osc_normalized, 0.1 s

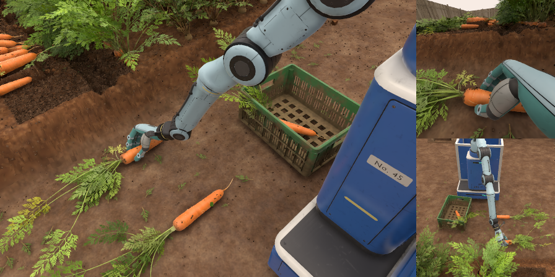R 990 340 32, 15 63 -76, 99 -10 12, 38, tips 17 17 148, 25 72 149, 5 73 149, -15 74 146, -34 71 130. Camera 220 560 915, 52 -41 -75, -65 -76 -4

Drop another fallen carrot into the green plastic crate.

[-0.001, -0.002, 0.043, 0.000, 0.000, 0.000, 0.63, 0.003, 0.027, -0.010, -0.001, -0.015, -0.005, 0.000, -0.009, -0.004, 0.000, 0.000, 0.000, 0.000, 0.000, 0.000]
